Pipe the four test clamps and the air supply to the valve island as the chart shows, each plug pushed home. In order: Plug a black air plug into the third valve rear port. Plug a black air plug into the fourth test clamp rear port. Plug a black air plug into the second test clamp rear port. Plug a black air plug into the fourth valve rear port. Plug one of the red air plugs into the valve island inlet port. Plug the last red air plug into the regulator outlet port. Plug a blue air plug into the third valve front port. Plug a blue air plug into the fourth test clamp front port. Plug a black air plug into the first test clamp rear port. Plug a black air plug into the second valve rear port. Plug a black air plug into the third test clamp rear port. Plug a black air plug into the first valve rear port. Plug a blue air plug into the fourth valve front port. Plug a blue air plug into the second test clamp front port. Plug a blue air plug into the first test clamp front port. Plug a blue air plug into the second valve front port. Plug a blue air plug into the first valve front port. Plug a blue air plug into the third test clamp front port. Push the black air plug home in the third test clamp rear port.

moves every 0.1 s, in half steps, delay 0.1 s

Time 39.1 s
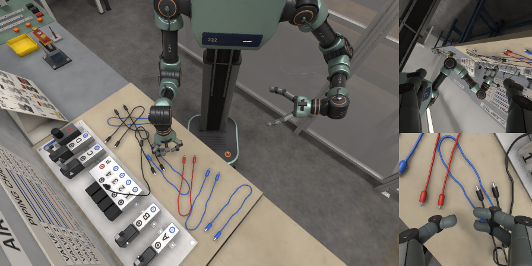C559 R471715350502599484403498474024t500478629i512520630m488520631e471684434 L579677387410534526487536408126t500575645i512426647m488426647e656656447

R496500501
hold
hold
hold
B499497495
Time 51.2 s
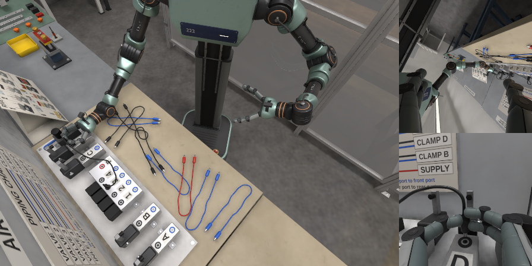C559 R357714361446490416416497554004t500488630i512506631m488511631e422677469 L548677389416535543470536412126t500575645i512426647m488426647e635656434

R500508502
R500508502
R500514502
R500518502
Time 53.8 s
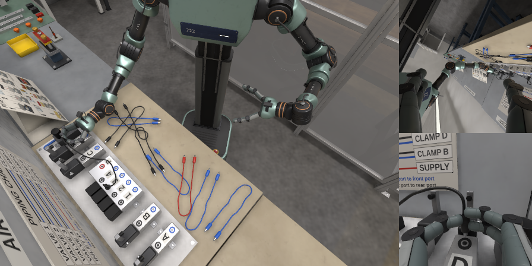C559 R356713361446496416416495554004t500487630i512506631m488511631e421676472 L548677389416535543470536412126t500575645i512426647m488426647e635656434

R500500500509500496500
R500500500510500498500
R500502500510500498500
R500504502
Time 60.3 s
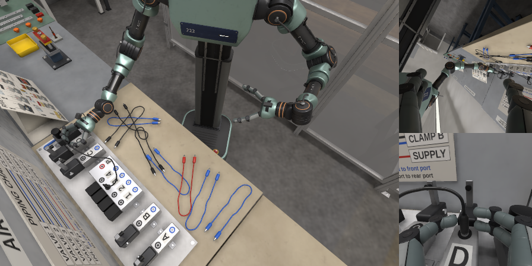C559 R356717361445508417416497555023t500480629i512519630m488520631e420676473 L548677389416535543470536412126t500575645i512426647m488426647e635656434

R500498502504500501500t500505497i500496498m500495498
R500498502t500499501i500500501m500500501
Ri500501501
hold
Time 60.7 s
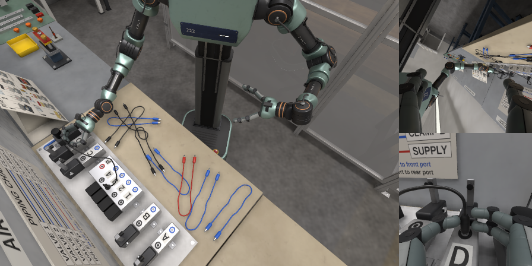C559 R357717361446511417416495554017t500483628i512517630m488517630e420676474 L548677389416535543470536412126t500575645i512426647m488426647e635656434

Rm500501500
Rt500505500i500495500m500495500
Ri500495500
Ri500495500m500495500
Rt500498500i500495500m500495500
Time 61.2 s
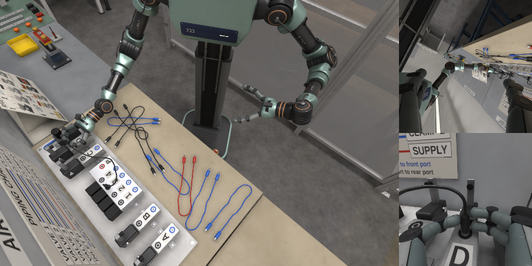C559 R357717361446511417416495554013t500485629i512515630m488515631e420676473 L548677389416535543470536412126t500575645i512426647m488426647e635656434

Ri500495500m500499500
Ri500495500
Ri500495500
Rt500501500i500499500m500499499
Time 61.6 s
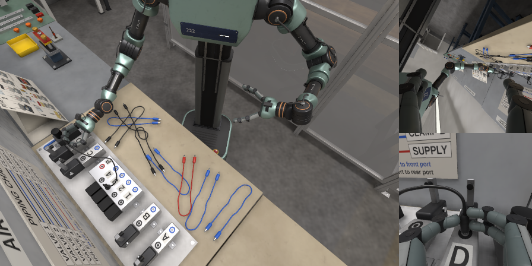C559 R357717361446510417416495554011t500483629i512509631m488513631e420676474 L548677389416535543470536412126t500575645i512426647m488426647e635656434

Rt500507497i500496497m500494497
Rt500511495i500493496m500491496
hold
Rt500511494i500492495m500491496
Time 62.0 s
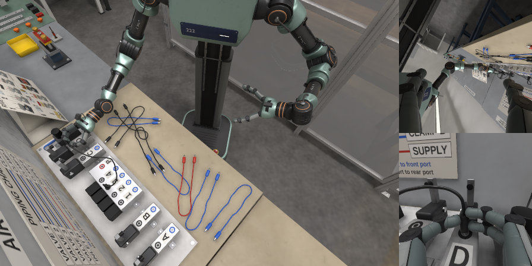C559 R357717361446510417416495554007t500485629i512508630m488511630e420676474 L548677389416535543470536412126t500575645i512426647m488426647e635656434

Rt500513493i500490494m500490495
Rt500513492i500489493m500489494
Rt500513492
R500500502m500488494
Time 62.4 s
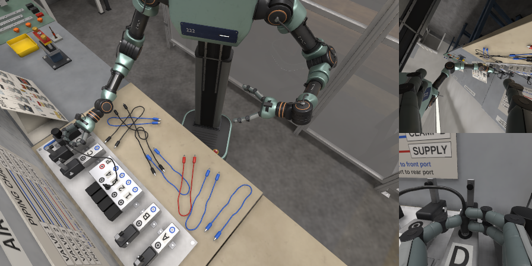C559 R357717361446511417416495554005t500487629i512508630m488510630e420676474 L548677389416535543470536412126t500575645i512426647m488426647e635656434

R500506502
R501510504
R503514506t500515491i500487492m500487493
R503518506t500516489i500486491m500485492
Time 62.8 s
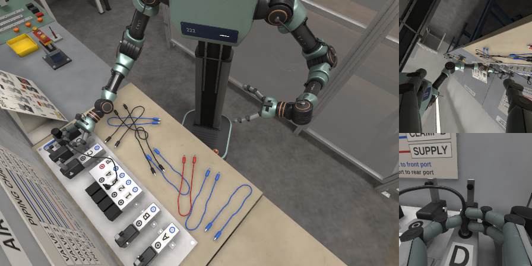C559 R357717361446510417416494554005t500487629i512508630m488510630e420676473 L549677389416534543470536412126t500575645i512426647m488426647e635656434

R502522508t500518488i500484490m500484490
R504524509
R504528509
R504526509t500518487m500483490
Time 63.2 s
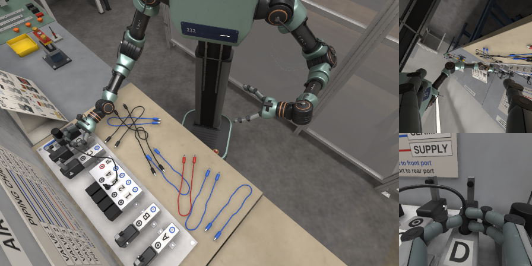C559 R357719361446509417416494554005t500487629i512508631m488511631e421676472 L549677389416534543470536412126t500575645i512426647m488426647e635656434

R507530513
R507534513
R507538515
R507542517
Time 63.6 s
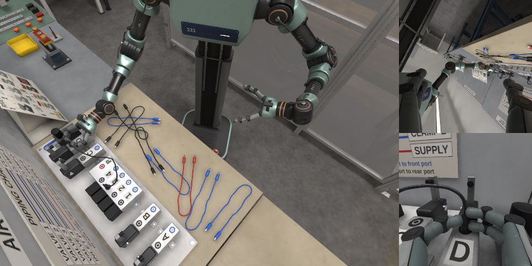C559 R357719361446508416416494554005t500488629i512508631m488511631e421677472 L549677389416534542470536412126t500575645i512426647m488426647e635656434

R510546518505500495500t500518487i500482489m500482489
R510550520
R496504499500500500500
hold
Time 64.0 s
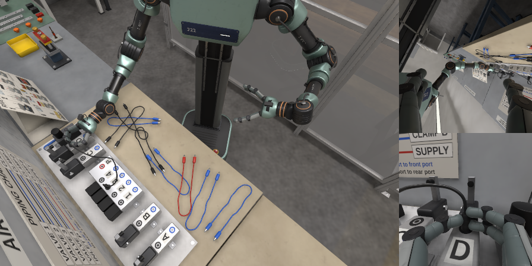C559 R357719361446507416416494554005t500488630i512509632m488511632e421677471 L549677389416534542470536412126t500575645i512426647m488426647e635656434

hold
hold
hold
hold
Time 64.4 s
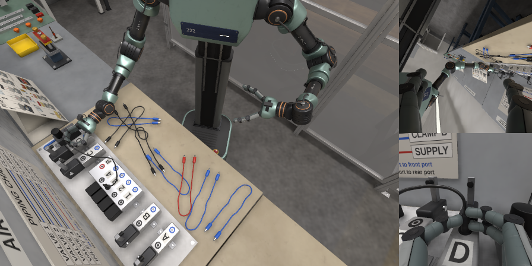C559 R357719361446507416416494554004t500488630i512508632m488511631e421677472 L549677389416534543470536412126t500575645i512426647m488426647e635656434

R498500500
hold
hold
hold
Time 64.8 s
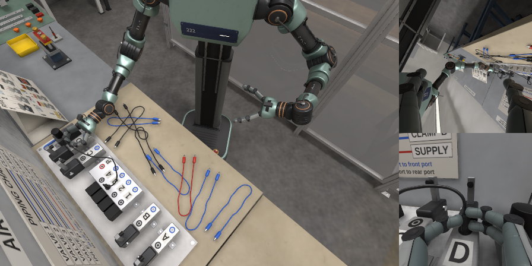C559 R357719361446507416416494554004t500488630i512508632m488511631e421677472 L548677389416534543470536412126t500575645i512426647m488426647e635656434

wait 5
Ri500483489m500483490
Rt500510493i500492493m500491494
R498500500t500497499i500505498m500503498
Rt500491500i500512499m500509499
R500500502t500491501i500512500m500510500
R500498502t500492501
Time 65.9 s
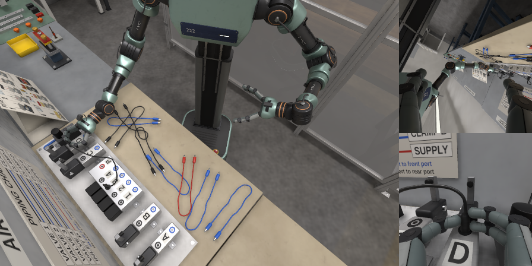C559 R357719361446507416416494554015t500483629i512515630m488515630e421677472 L548677389416534543470536412126t500575645i512426647m488426647e635656434

Rt500497500i500504500m500503500
Rt500500499i500501500
Rt500501500
hold
Ri500499500
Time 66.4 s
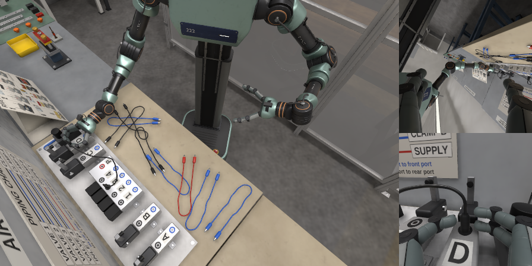C559 R357719361446507416416494554025t500479629i512521631m488520630e421677472 L548677389416535543470536412126t500575645i512426647m488426647e635656434

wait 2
R512498520
R524498540
R538488560
R546472570
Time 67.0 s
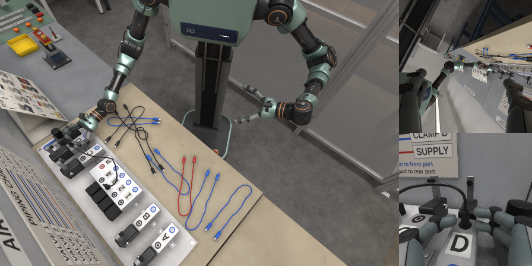C559 R359719365446507416416494554024t500479630i512520631m488520630e422677477 L548677389416534543470536412126t500575645i512426647m488426647e635656434

R550462580
R553458581
R544462569500498508500
R535472554501498516500
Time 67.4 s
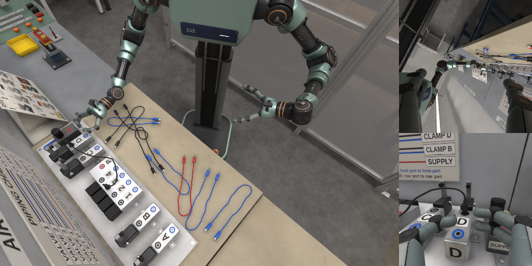C559 R369712380446507416416494554024t500479630i512520631m488520630e421671497 L548677389416534543470536412126t500575645i512426647m488426647e635656434

R525484536503494528500
R517494525505490538500
R512500522509484545500
R512500522512480549500
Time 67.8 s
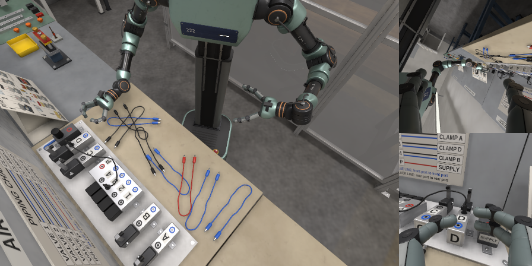C559 R375708389449500414416477550024t500479630i512520631m488520630e421667505 L548677389416534543470536412126t500575645i512426647m488426647e635656434

R512500522514474552500
R510500520516470552500
R508500519518466551500
R507498517518466549500
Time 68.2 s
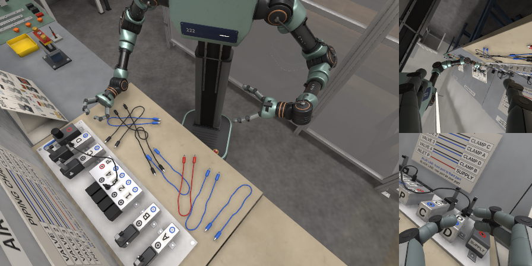C559 R378709393466493406424443532024t500479630i512520631m488520630e417663507 L548677389416534543470536412126t500575645i512426647m488426647e635656434

R507498515518462549500
R507498513519460547500
R504498511519460545500
R504498511519458543500
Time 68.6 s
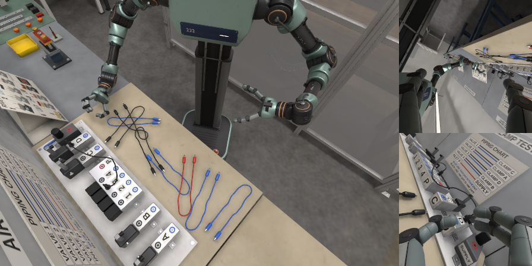C559 R380709396494499400445417504024t500479630i512520631m488520630e407655507 L548677389416535543470536412126t500575645i512426647m488426647e635656434

R506498511518456541500
R504496511518456541500
R506496511518454541500
R506498511518454539500
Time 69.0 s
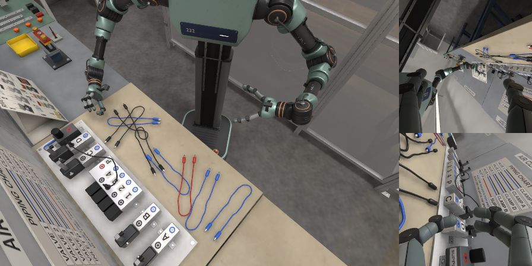C559 R382709398523515404476405479024t500479630i512520631m488520630e397645504 L548677389416535543470536412126t500575645i512426647m488426647e635656434

R506498509518452539500
R508496509518452539500
R508498509516452540500
R510500510516450538500
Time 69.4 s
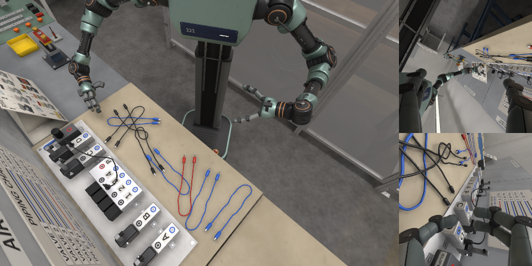C559 R383710400546537419513407465024t500479630i512520631m488520630e389635498 L548677389416535543470536412126t500575645i512426647m488426647e635656434

R510500510516450538500
R513500512514450538500
R513502512514450538500
R513502512514450540500
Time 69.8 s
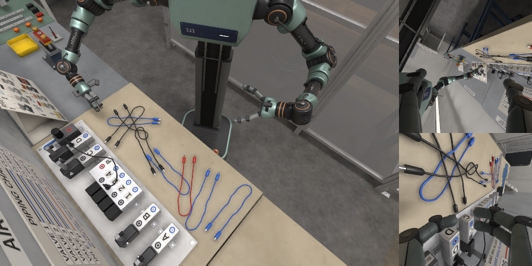C559 R386711403558559443550420468024t500479630i512520631m488520630e385631492 L548677389416535543470536412126t500575645i512426647m488426647e635656434

R514502511512452540500
R515504513510452541500
R515506515510452541500
R517508515510454543500
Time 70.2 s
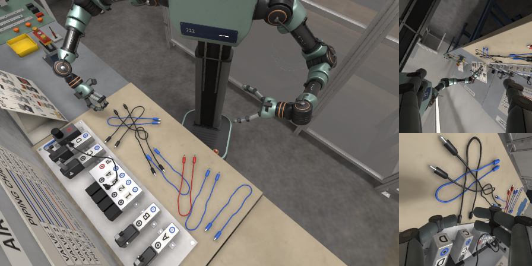C559 R388712406553579470580441485024t500479630i512520631m488520630e383629489 L548677389416535543470536412126t500575645i512426647m488426647e635656434

R517510515509456545500
R517510515507458544500
R517512515504462542500
R517512515504466540500
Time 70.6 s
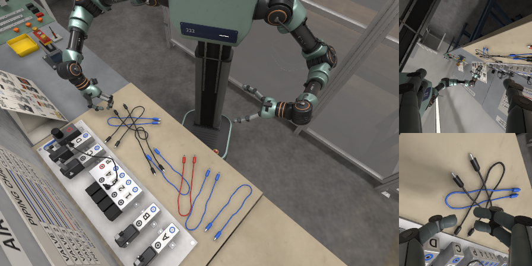C559 R391715409532594489594469511024t500479630i512520631m488520630e384630488 L548677389416535543470536412126t500575645i512426647m488426647e635656434

R515512515501472536500
R513510514500478531500
R508506511500488518500
hold
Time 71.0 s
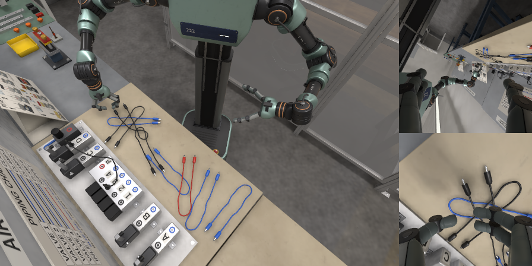C559 R393718412508600494595494531024t500479630i512520631m488520630e386635491 L548677389416535543470536412126t500575645i512426647m488426647e635656434

hold
R500498502500500500500
B500501501
B504506506
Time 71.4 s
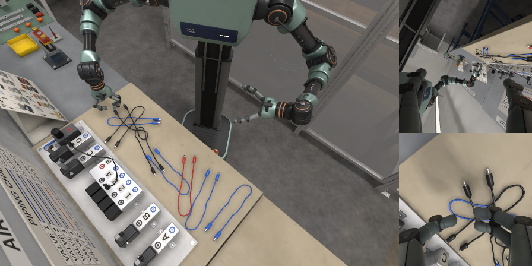C559 R394718412505600494594497533024t500479630i512520631m488520630e386636491 L548677389416535543470536412126t500575645i512426647m488426647e635656434

B511516517
B520528530
L511504492 B526538541
B531546548
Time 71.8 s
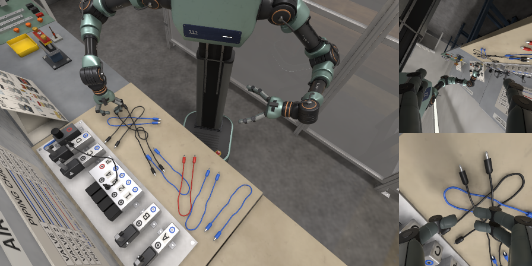C559 R401719402506600494593497537024t500479630i512520631m488520630e391635479 L556676387415535538475536410126t500575645i512426647m488426647e642656434

B534551554
B535552555
B534552555
B531547550
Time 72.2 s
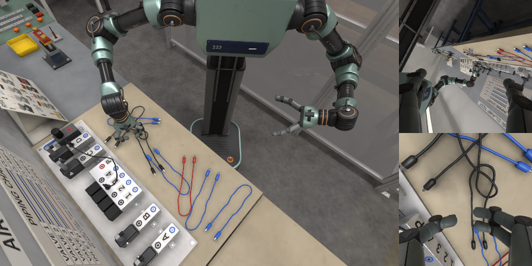C559 R432718366506600495586497551024t500479630i512520631m488520630e409636443 L588677374410534525488537408126t500575645i512426647m488426647e664656436

B526539543
B520528531
B513518520
hold
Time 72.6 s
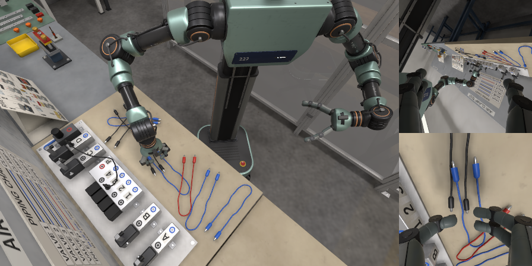C559 R461718341506600496579497561024t500479630i512520631m488520630e427635414 L615678369407534514500537407126t500575645i512426647m488426647e682655440

hold
hold
hold
hold
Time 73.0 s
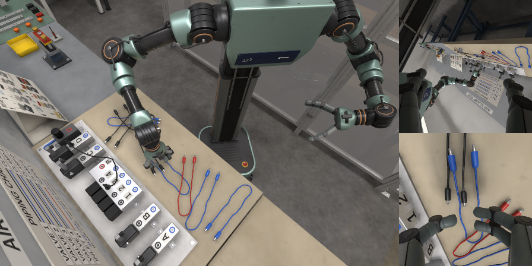C559 R462718340507600496578497562024t500479630i512520631m488520630e430635411 L616677369407535512501536407126t500575645i512426647m488426647e684655440

hold
hold
hold
hold
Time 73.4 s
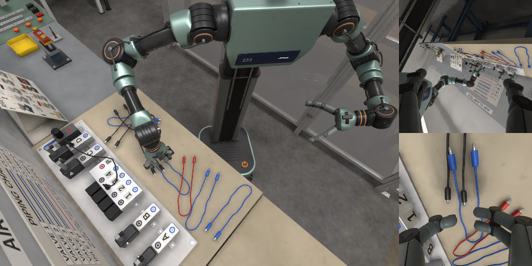C559 R463718339507600496578497562024t500479630i512520631m488520630e430636412 L617677369407534512501536407126t500575645i512426647m488426647e683656440

hold
R496524509
R493552516
R491566518
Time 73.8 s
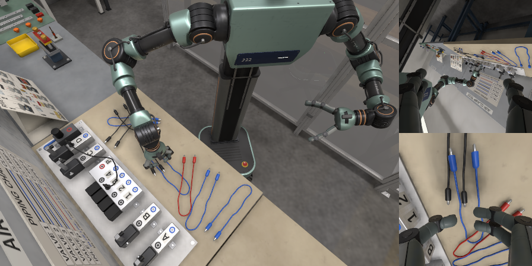C559 R462720340507600496578497562024t500479630i512520631m488520630e431637412 L616677369407535513501536407126t500575645i512426647m488426647e683656440

R492562514
R497550507
R501538504
R507520507
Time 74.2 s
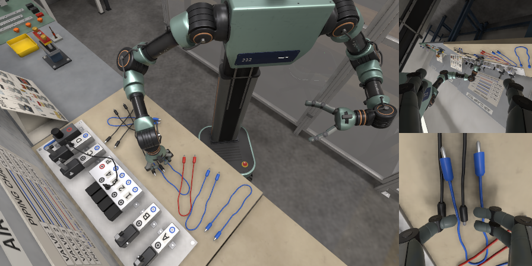C559 R461733342507600496578497562024t500479630i512520631m488520630e438651418 L616677369407535512501536407126t500575645i512426647m488426647e683656440

R512506510
R515502513
R515502515
R515500515
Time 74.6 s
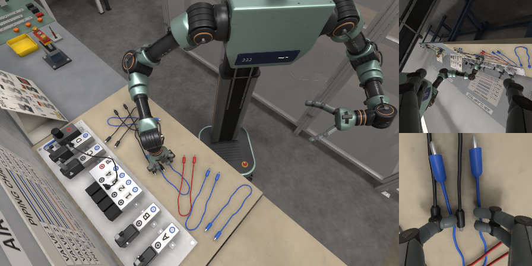C559 R463736344507600496578497562024t500479630i512520631m488520630e441654420 L616677369407535512501536407126t500575645i512426647m488426647e683656440

R513500514
R505500505
R498498498
R495498497
